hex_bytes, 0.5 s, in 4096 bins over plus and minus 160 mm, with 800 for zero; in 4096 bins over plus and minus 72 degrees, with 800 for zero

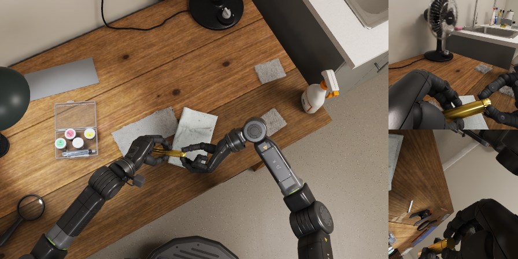R 80 1251 320, -97 20 17, -6 45 -89, 10, tips 15 32 124, 24 58 125, 6 57 125, -10 42 56, -22 41 51. L 22 1262 332, 72 69 9, -10 24 -97, 12, tips 14 -32 123, 23 -61 125, 5 -58 126, -10 -43 56, -22 -42 50. Camera 1426, 8 95 30, 100 -8 0

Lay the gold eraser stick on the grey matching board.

8047FB7FD802809E85FFF8008008008008008008008008008008008008008008008007FC804800800800FFF800800800800800800800800800800800800800800800
